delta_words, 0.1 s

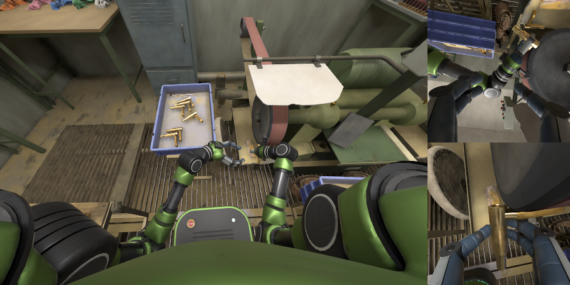R 269 752 407, 10 86 50, 99 -9 -5, 19, tips 0 -18 144, 12 18 147, -12 18 146. L 117 588 302, 94 35 2, -3 4 100, 51, tips 0 35 145, 12 -34 147, -12 -34 147. Base. Head -4 58. Camera 1284, 0 85 53, 100 0 0

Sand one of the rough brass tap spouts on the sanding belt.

R left 1 up 8 near 2 tipaway 0 close 15t500526489i500470483m500474488 L right 0 open 1t500500500i500500500m500500500 B500500500 E500500
